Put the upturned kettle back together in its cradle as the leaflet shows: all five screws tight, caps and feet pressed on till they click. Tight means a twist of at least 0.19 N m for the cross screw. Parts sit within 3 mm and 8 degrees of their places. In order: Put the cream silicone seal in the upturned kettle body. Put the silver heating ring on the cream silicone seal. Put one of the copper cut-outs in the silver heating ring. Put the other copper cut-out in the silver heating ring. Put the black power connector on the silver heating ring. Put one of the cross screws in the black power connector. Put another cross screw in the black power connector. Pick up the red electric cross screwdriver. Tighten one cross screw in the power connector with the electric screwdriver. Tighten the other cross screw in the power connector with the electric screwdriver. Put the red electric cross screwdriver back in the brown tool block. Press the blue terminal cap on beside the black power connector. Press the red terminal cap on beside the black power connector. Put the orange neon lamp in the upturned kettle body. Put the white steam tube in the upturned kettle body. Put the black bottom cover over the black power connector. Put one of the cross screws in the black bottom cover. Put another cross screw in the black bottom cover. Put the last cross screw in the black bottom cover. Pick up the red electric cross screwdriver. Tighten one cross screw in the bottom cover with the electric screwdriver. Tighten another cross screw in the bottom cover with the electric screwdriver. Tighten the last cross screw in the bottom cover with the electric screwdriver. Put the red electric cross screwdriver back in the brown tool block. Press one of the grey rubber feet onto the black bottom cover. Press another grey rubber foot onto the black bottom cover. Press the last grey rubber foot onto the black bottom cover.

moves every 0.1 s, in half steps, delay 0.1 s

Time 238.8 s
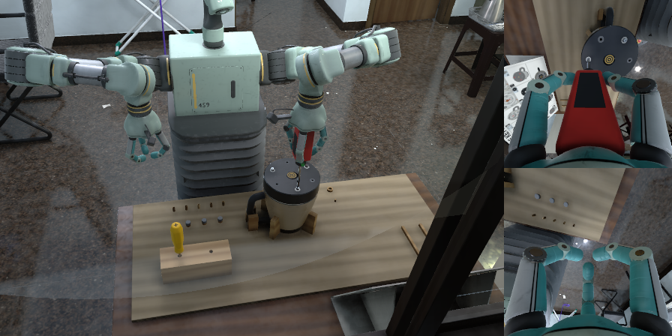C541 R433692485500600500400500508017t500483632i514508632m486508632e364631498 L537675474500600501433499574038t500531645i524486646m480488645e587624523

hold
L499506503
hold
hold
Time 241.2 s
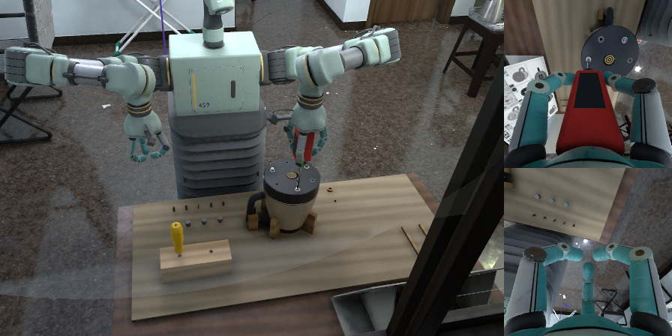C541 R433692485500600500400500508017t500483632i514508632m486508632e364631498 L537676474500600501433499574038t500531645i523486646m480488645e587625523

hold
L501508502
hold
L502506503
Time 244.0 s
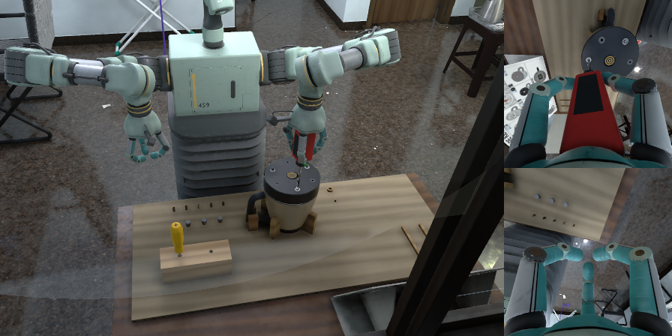C541 R433692485500600500400500508017t500483632i514508632m486508632e364631498 L537677474500600501432499573038t500529645i514480644m472495646e587625523

Lt501470485i473538468m543500480
Lt501471485i475539468m544498479
Li476540468m545498479
L500504504500498500500i477541469m545497479
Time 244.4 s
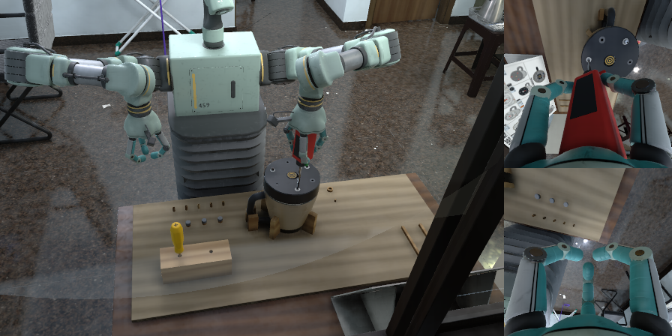C541 R433692485500600500400500508017t500483632i514508632m486508632e364631498 L537677474500600502431499573038t500529644i512479644m472496645e587625523

L500500504500484500500i478542470m545496479
L502500506500472500500i478542469m546495479
L502500506500464500500i478543469m546495478
L500500504501462502500
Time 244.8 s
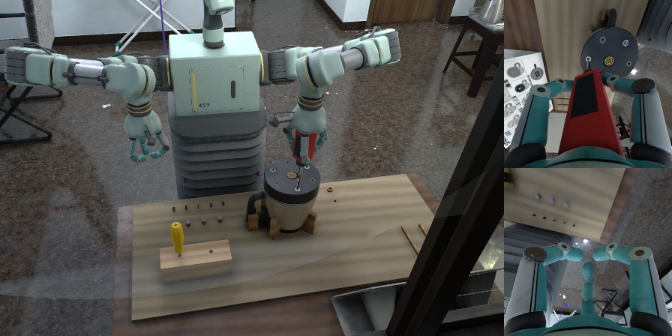C541 R433692485500600500400500508017t500483632i514508632m486508632e364631498 L537677474500600502424499565037t500529645i516480644m475493646e587625523

L499500506501460502500
L498500504501468502500m539499479
L498498504500480500500
L498494504m535502481
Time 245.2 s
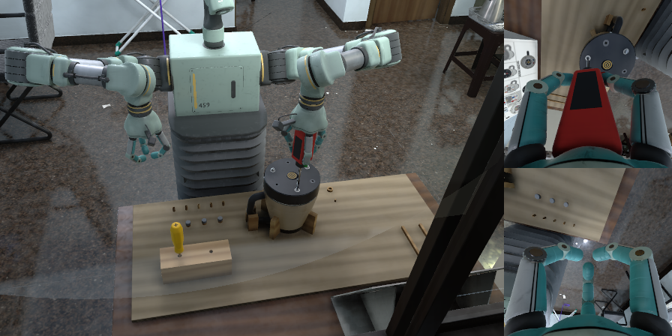C541 R433692485500600500400500508017t500483632i514508632m486508632e364631498 L537677475499600501412499547037t500529645i525485645m483488645e588626523

L498492504
L498490504i464536468m532503482
hold
hold
L498494504501490502500
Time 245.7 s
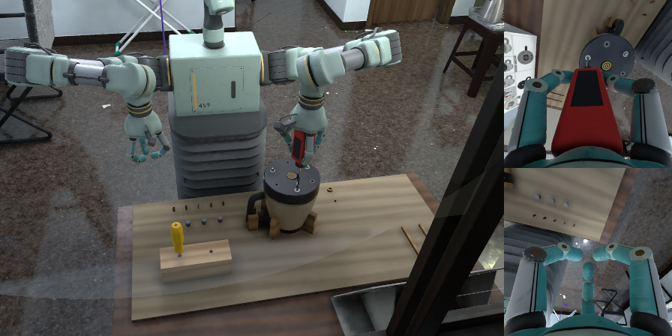C541 R433692485500600500400500508017t500483632i514508632m486508632e364631498 L537676475500600501411499545037t500529645i527486646m484487645e587625523

L499496506501478502500
L500498504501468502500i463535467m531503482
L500498504501462502500t501471485i462533467m529504483
L499498503501460502500t501471485i460532467m527505484
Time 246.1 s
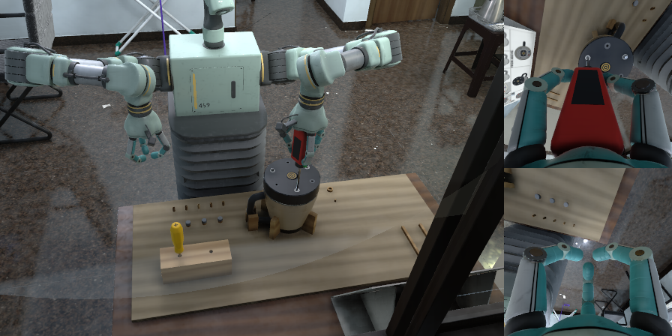C541 R433691485500600500400500508017t500483632i514508632m486508632e364631498 L537676475499600501405499531038t500529645i531489646m488485644e588626523

L499496503501462502500t501471485i458530467m524507485
L499496503500474500500t501471485i456528467m521508486
L499496503500486500500t501472486i454526467m519510488
L499492503t501472486m518510488
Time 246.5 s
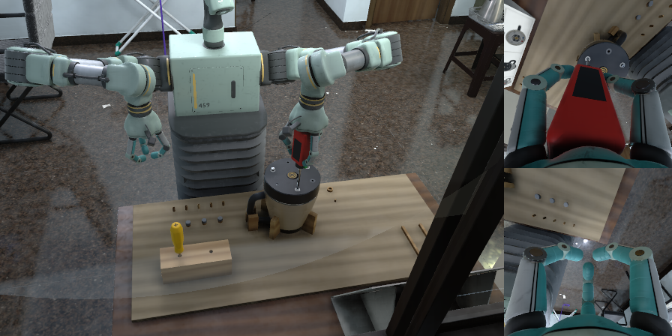C541 R433692485500600500400500508017t500483632i514508632m486508632e364631498 L537677475499600501401498515038t500528644i534491646m491484643e588627523

L499490503t501472486i453525467m518511488
Lt501472486i453524467
Lt501472486m518512488
Lt502472486m519512487
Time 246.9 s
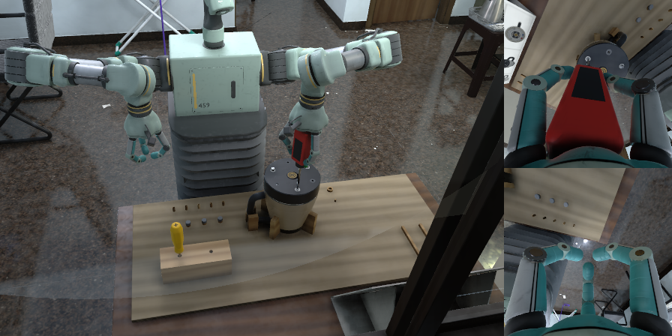C541 R433692485500600500400500508017t500483632i514508632m486508632e364631498 L537676475499600501401498514038t500528644i533490646m490485644e588626523

Lt502472486i453524467
Lt502472486m519513486
Lt502472486i453524466
L500492504t502472486i453524465
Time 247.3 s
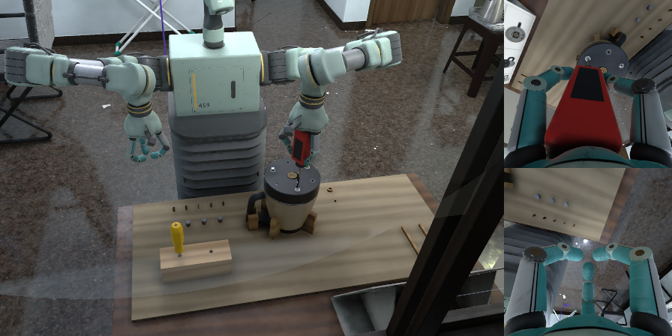C541 R433692485500600500400500508017t500483632i514508632m486508632e364631498 L537676475499600501401498514037t500528644i531488646m489485644e588626523

L500478504500498500500t502472486i452524464m521514485
L502462511t502472486
L511454536t502472486
L523454566497500499500t502472486
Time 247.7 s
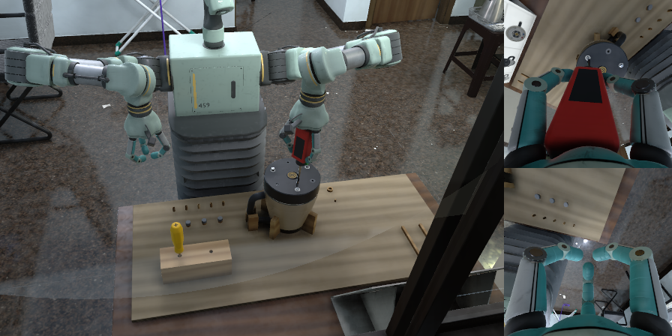C541 R433692485500600500400500508017t500483632i514508632m486508632e364631498 L538672476499600501401499514037t500529644i529486646m486487645e588624525

L535466596t502472486i454526463
L541478609t502472486
L540494605t502472487m525513484
L533506590t502472487
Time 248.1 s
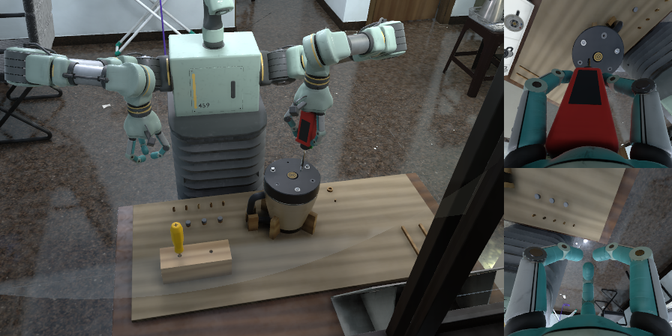C541 R433691485500600500400500508017t500483632i514508632m486508632e364631498 L543668491499600500401499514037t500529644i527485646m484487645e596624536

L523514566500500500500t502472486m526513483
L514516545t502472486
Lt502472486
L501504513t502472486
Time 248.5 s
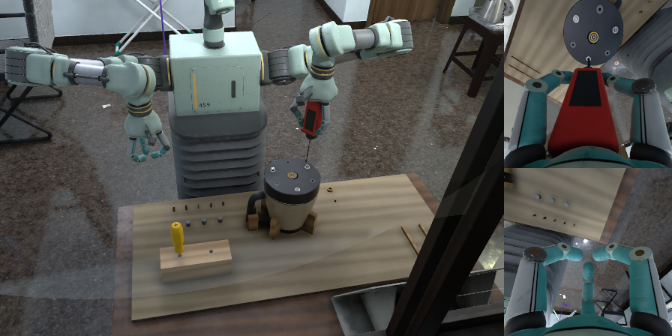C541 R433692485500600500400500508017t500483632i514508632m486508632e364631498 L546671500499600500401499514037t500529645i526485646m484488645e601627542

Lt502472486
Lt502472486
L499496503t502472487
Lt502472487
Lt502472487
Lt502472487i456527463
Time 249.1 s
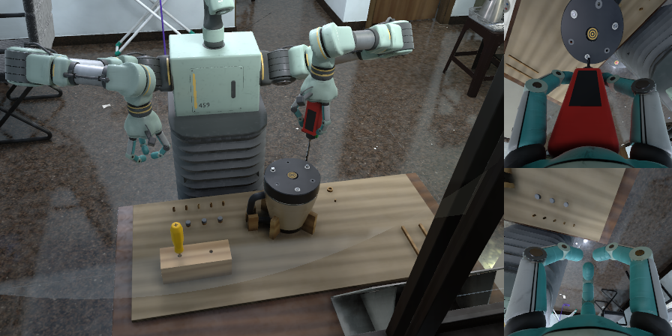C541 R433692485500600500400500508017t500483632i514508632m486508632e364631498 L546671500499600500401499514037t500529645i526485646m484488645e601627542

Lt502472487m527512483
Lt502472487
Lt502472487
Lt502472487
Lt502472487
Lt502472487
Lt502472487
Lt502472487
Lt502472487
Lt502472487
Lt502472487
Lt502472487i456527462
Lt502472487
L499498503t502472487i456527463
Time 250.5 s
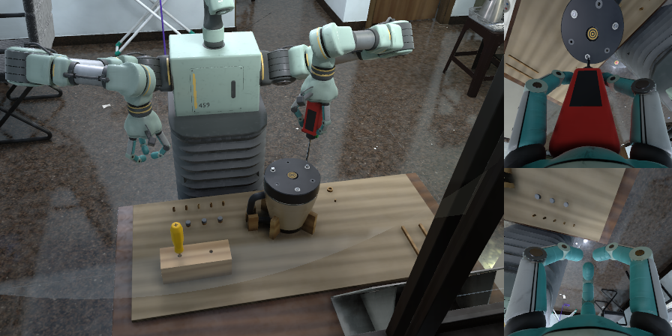C541 R433692485500600500400500508017t500483632i514508632m486508632e364631498 L546671500499600500401499514037t500529645i526485646m484488645e601627542

L504512502t502472487i457527463m528511483
L506524501t502472487
L507528503t502472487
L504522502t502472487
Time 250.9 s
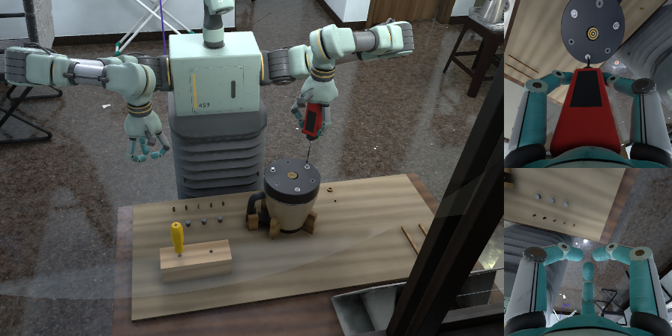C541 R433692485500600500400500508017t500483632i514508632m486508632e364631498 L547674500499600500401499514037t500529645i526485645m483488645e602629542

L501516502t502472487
L499512503t502472487i458527464
L501510502t502472487i458527465
L501508502t502472487i459527466
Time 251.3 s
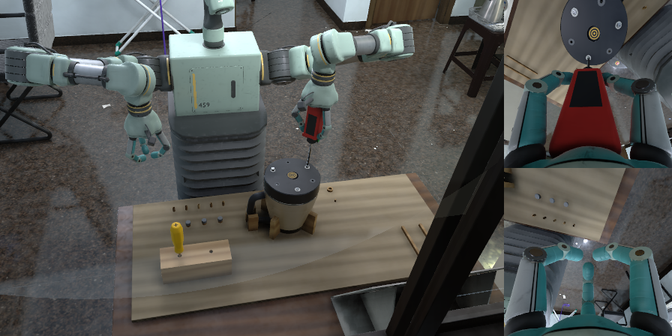C541 R433691485500600500400500508017t500483632i514508632m486508632e364631498 L547675500499600500401499514036t500529645i525485645m483488645e602630542

L503506501t501472487
Lt501472487i458527465m528510483
L501504502t501472487
Lt501472487
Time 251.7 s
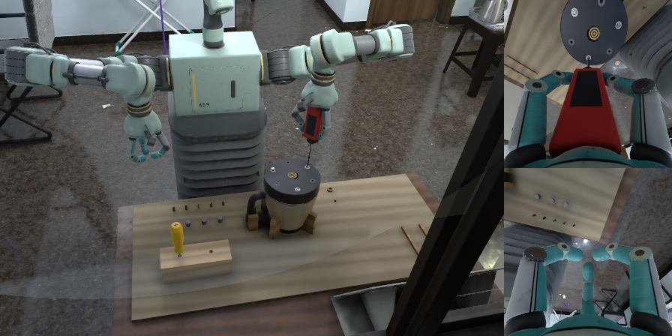C541 R433692485500600500400500508017t500483632i514508632m486508632e364631498 L547676500499600500401499514036t500529645i525485645m483488645e602630542

Lt501472487
Lt501472487
L501506502t501472487
Lt501472487
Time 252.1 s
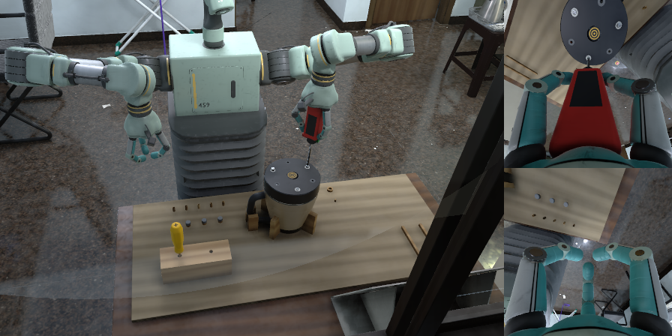C541 R433692485500600500400500508017t500483632i514508632m486508632e364631498 L547676500499600500401499514036t500529645i525485645m483488645e602630542

Lt501472487
Lt501472487
L501504502t501472487
Lt501472487
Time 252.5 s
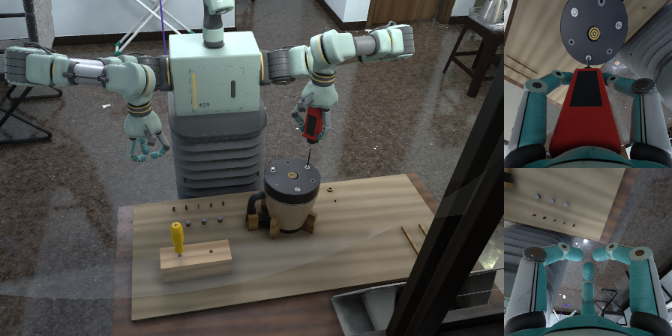C541 R433692485500600500400500508017t500483632i514508632m486508632e364631498 L547676500499600500401499514036t500529645i525485645m483488645e603630542

Lt501472487
L499506503t501473487
Lt501472487
Lt501472487
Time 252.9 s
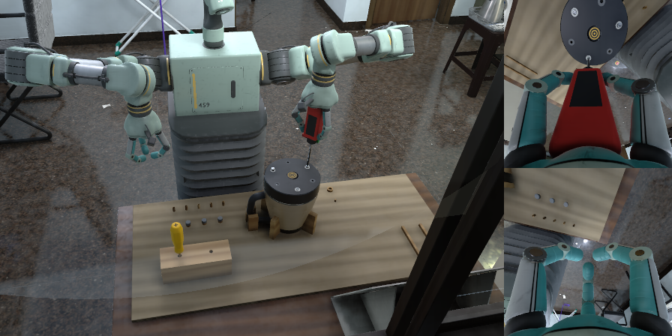C541 R433692485500600500400500508017t500483632i514508632m486508632e364631498 L547676500499600500401499514036t500529645i525485645m483488645e603630542

L501504502t501473487
Lt501473487
L501504502t501473487m528509484
Lt501473487i458528465
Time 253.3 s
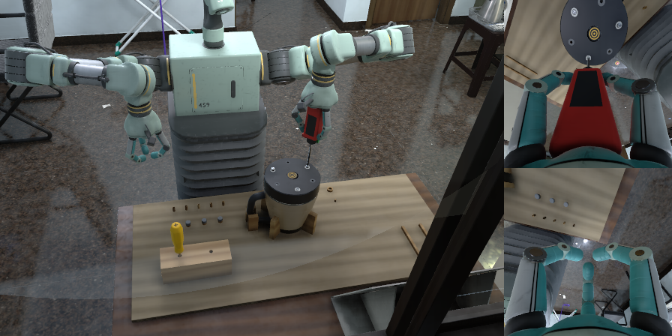C541 R433692485500600500400500508017t500483632i514508632m486508632e364631498 L547676500499600500401499514036t500529645i525485645m483488645e603630542

L499506503t501473487
Lt501473487
Lt501473487i459527466
Lt501473487
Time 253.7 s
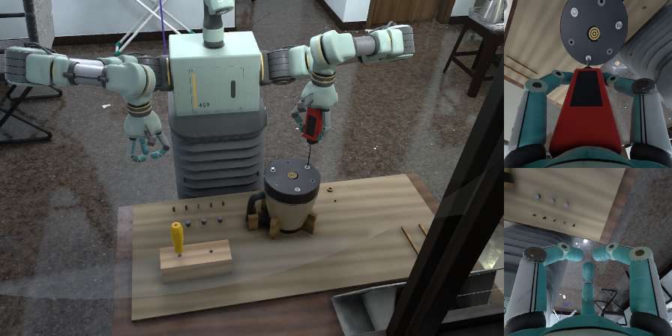C541 R433692485500600500400500508017t500483632i514508632m486508632e364631498 L547676500499600500401499514037t500529645i526485645m484488645e603630542

L501504502t501473487
Lt501473487
L501506502t501473487i458527465
Lt501473487
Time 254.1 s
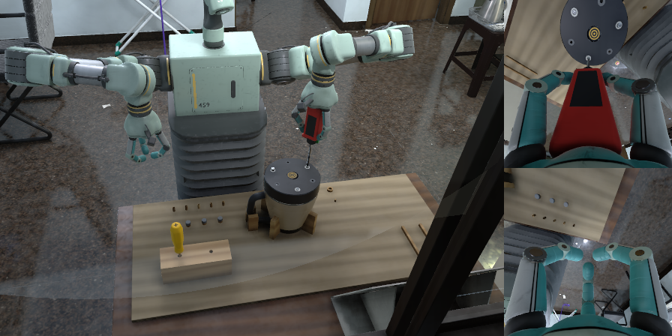C541 R433692485500600500400500508017t500483632i514508632m486508632e364631498 L547676500499600500401499514037t500529645i526485645m484488645e603630542

Lt501473487
Lt501473487
Lt501473487i459527466
Lt501473487
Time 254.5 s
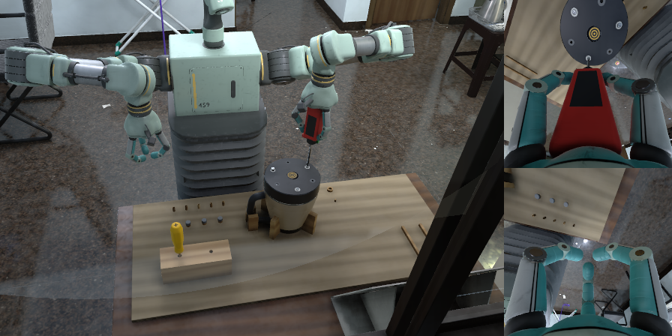C541 R433692485500600500400500508017t500483632i514508632m486508632e364631498 L547676500499600500401499514037t500529645i526485645m484488645e603630542

Lt501473487i459528465
Lt501473487
Lt501473487i459527466
Lt501473487
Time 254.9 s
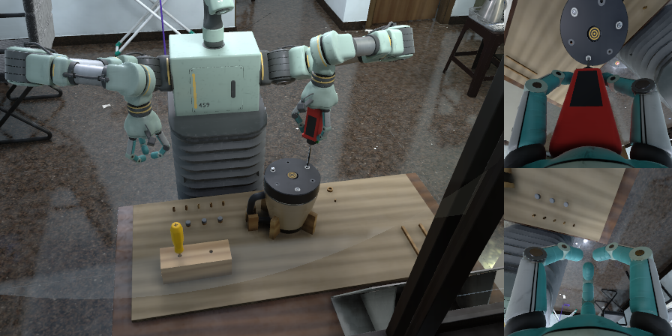C541 R433692485500600500400500508017t500483632i514508632m486508632e364631498 L547676500499600500401499514037t500529645i526485645m484488645e603630542

Lt501473487
L501506502t501473487
Lt501473487
Lt501473487
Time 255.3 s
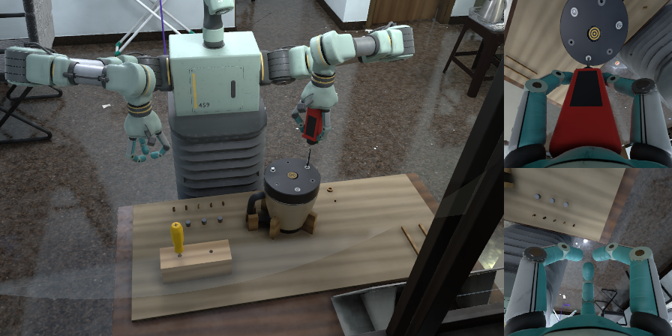C541 R433692485500600500400500508017t500483632i514508632m486508632e364631498 L547676500499600500401499514037t500529645i526485645m484488645e603630542

Lt501473487
Lt501473487
Lt501473488
Lt501473487
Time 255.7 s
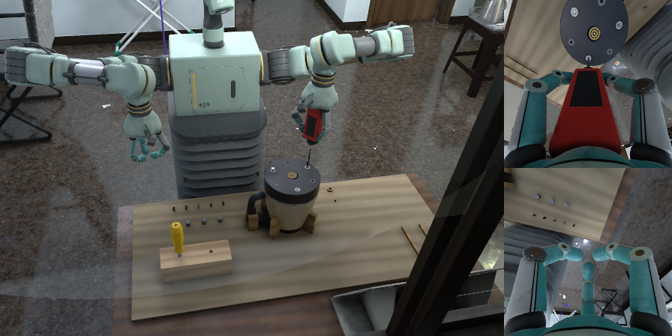C541 R433692485500600500400500508017t500483632i514508632m486508632e364631498 L547677500499600500401499514037t500529645i526485645m484488645e603630542

L499504503t501473487i459528465
Lt501473487m528508484
L499506503t501473487
Lt501473487
